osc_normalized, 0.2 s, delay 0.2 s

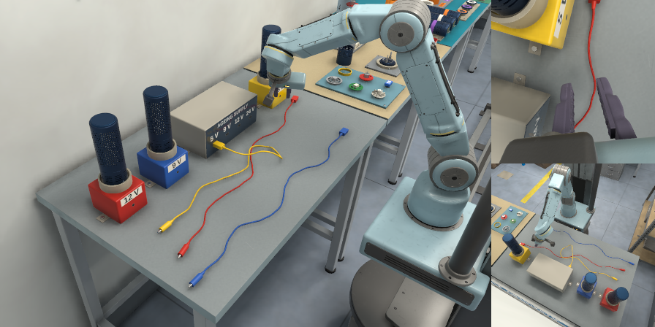R 589 43 96, 20 -38 -91, -88 -47 0, 26. Camera -22 1079 773, 45 -64 -63, -81 -59 3

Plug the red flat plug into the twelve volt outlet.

[-0.001, -0.035, -0.020, 0.001, 0.000, -0.008, 0.29]
